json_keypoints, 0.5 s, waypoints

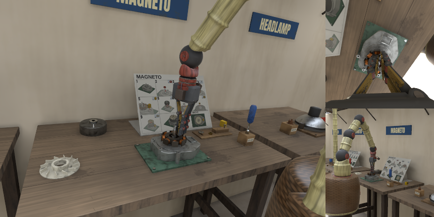R 414 369 102, -1 1 -100, -69 -73 0, 6. Base. Camera -292 526 405, 95 -10 -30, -8 -99 10
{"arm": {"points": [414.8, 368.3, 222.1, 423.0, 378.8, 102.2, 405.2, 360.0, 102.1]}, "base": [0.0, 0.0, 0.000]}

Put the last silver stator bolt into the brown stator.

{"arm": {"points": [414.3, 367.8, 223.3, 427.0, 382.8, 103.3, 400.2, 354.5, 103.3]}, "base": [0.1, -0.2, 0.000]}
